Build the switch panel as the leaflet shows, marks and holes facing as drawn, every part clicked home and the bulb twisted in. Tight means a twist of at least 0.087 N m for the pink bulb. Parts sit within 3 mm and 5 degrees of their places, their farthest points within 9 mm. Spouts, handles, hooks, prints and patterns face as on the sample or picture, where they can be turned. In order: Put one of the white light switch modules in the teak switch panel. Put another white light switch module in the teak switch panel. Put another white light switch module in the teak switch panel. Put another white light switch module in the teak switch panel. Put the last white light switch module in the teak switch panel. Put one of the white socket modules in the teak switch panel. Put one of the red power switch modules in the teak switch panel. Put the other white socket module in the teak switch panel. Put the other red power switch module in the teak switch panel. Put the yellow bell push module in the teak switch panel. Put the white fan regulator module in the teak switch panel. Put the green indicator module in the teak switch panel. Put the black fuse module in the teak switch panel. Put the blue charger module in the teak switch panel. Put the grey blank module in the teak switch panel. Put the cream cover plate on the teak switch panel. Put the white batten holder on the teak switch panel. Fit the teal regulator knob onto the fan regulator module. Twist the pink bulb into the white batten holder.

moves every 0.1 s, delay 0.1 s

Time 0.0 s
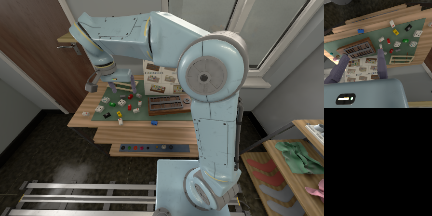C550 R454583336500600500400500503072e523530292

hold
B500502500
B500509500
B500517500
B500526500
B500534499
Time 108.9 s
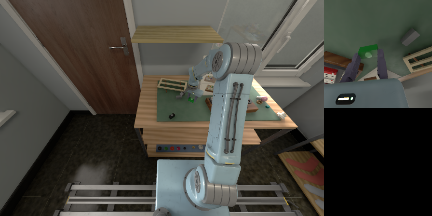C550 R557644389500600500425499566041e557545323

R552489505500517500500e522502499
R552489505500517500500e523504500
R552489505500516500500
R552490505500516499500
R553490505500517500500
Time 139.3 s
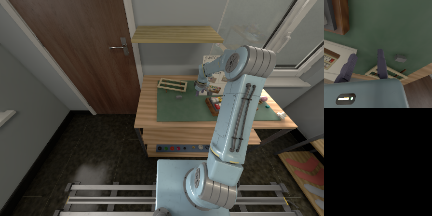C550 R564644394500600500417500444051e564548326

R448505516500521500500
R449507515500521501500
R454510514500519500500
R464512510500515500500
R478513507500509500500
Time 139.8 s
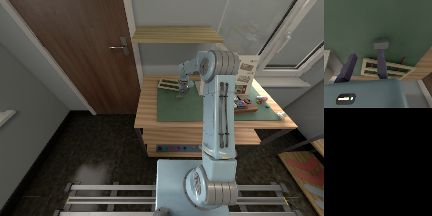C550 R537648403500600500402500479051e547554334

R490511503500504500500
R497507501
hold
hold
R500500500
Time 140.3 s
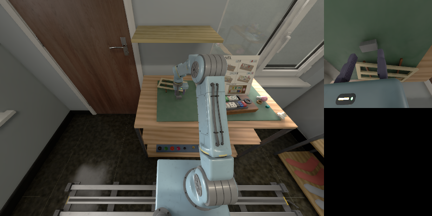C550 R530652405500600500401500488051e542558337

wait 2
R501509500
R502516500
R502515500
R501509500500500500460
R500504500500500500460
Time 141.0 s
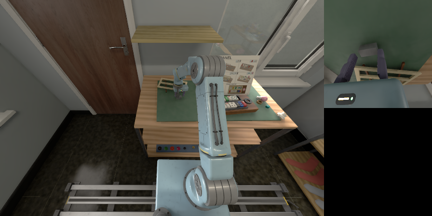C550 R531657405500600500401500488051e543560338

R500502500500500500460
R500500500500500500460
R500500500500500500490
R500500500500500500490
R500499500500500500490
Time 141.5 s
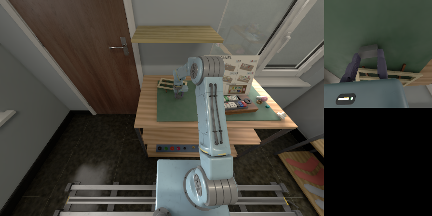C550 R531658405500600500401500488041e543560339

R500494500
R502487500500501500500
R509479500500504500500
R519474499500507500500
R533473498500512500500
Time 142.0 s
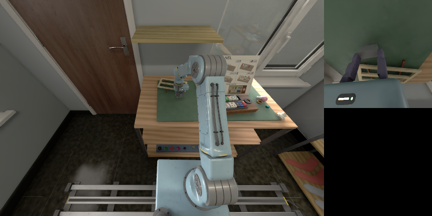C550 R533653405500600500400500490041e543558337

R544478497500517500500
R550484498500520500500
R551489497500521500500
R552492498500521500500
R553493497500521500500
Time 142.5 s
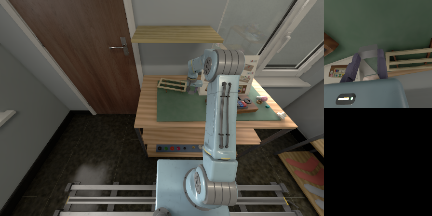C550 R556642403500600500402500522041e552552332

R553494497500520500500
R553493497500520500500
R553494498500521500500
R553494498500521500500
R553494497500521500500
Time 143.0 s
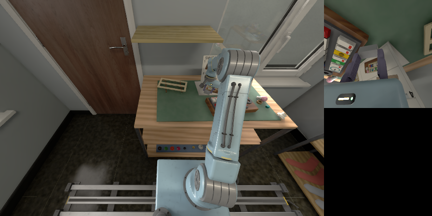C550 R585639402500600500418500558041e563553331

R553493497500521500500
R554493497500521500500
R553494498500521500500
R553494497500521500500
R553495497500521500500
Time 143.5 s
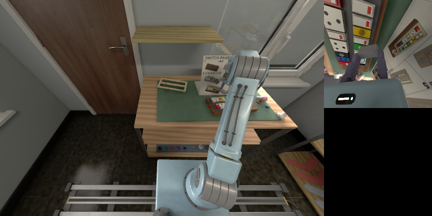C550 R614635400500600500447500585041e575558332

R553498497500521500500
R551503497500520500500
R542511498500516500500
R530517499500512499500
R518517499500507499500
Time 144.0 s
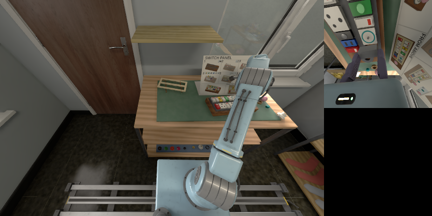C550 R642637398500600500484500599041e592573336

R507513499500503500500
R501507500
hold
hold
hold
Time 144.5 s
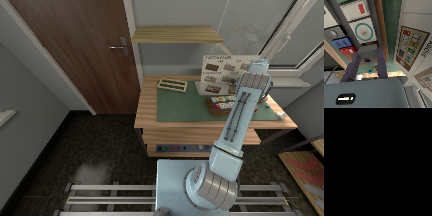C550 R645642398500600500489500599041e593576337

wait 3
R500504500
R500508500
R500512500
R499513500
R500514500
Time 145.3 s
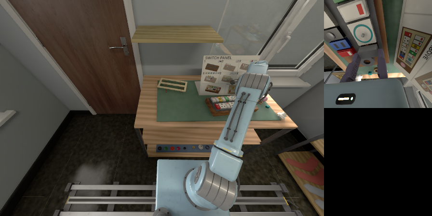C550 R645645398500600500489500599041e593577337

R500514500
R500515500
R500519501
R500519501
R500522501
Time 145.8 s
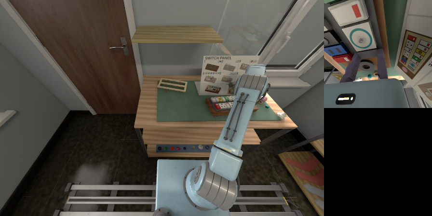C550 R646649398500600500488500599041e594578339

R500523501
hold
hold
R500512501
R500503501501500501510
R499501501501500501506
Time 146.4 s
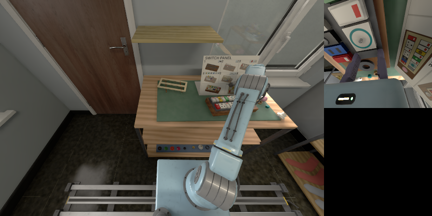C550 R646649398500600499488501599041e594578338

R500500500
R500498500
hold
R500500501
R500498502
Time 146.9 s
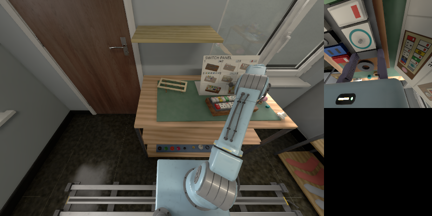C550 R645649398500600500488500599047e594578338

R500492502
R499485501
R496484500
R490486501500501500500
R477490502500502500500
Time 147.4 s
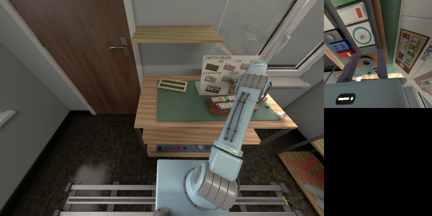C550 R644643399500600500488500599047e593576337

R464494502499503500477
R453498504500504500500
R449501504500505500500
R446503504500505500500
R445504505499505500500
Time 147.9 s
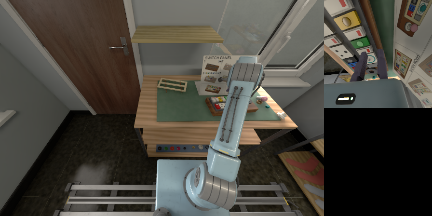C550 R622641401500600500496500600024e579565337

R447504506499505500500
R448504507500505500500
R447505509500505500500
R446505511500504500500
R449505513500504500500
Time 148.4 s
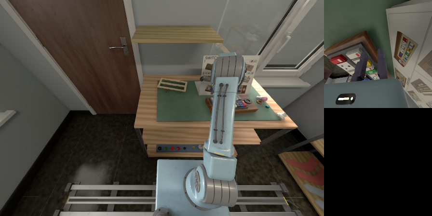C550 R592644405500600500505500600024e561560338

R449504515500505500500
R449505517500505500500
R449506519500504500500
R450506520500504500500
R450506522500504501500
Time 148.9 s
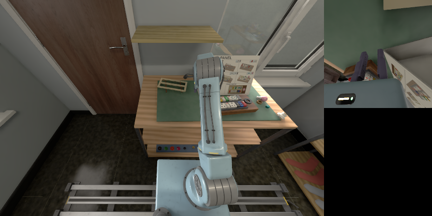C550 R561647415501600500514500599024e542565342

R452506522500504501500
R452506523500504500500
R452506523500504500500
R453507523500505500500
R457509521500504500500
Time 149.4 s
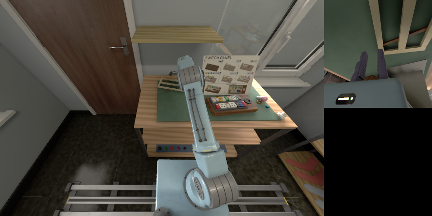C550 R538649427500600500522500598024e532575347

R464509517500503500500
R476508512
R488508507501501501500
R496504503
R498502501500500500500
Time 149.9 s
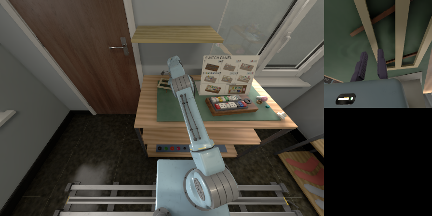C550 R524654433500600500526500596024e526590353

hold
hold
hold
R500507500
R500514499
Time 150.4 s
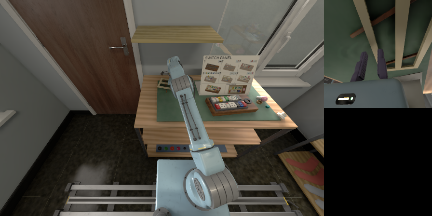C550 R523654434500600500526500597024e526591353

R499514499
R499508499
R500504500
hold
hold
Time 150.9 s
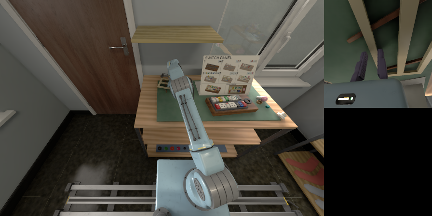C550 R523659433500600500526500597024e525592353

R500500500500500500476
hold
hold
hold
hold
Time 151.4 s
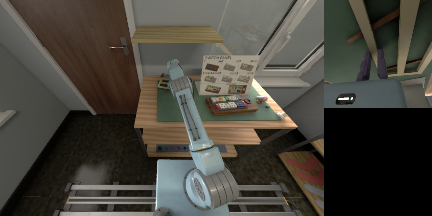C550 R523659433500600500526500597015e525592353

hold
R500499500
R500494499
R501488497
R503480487500498500500
R505475474501497500500
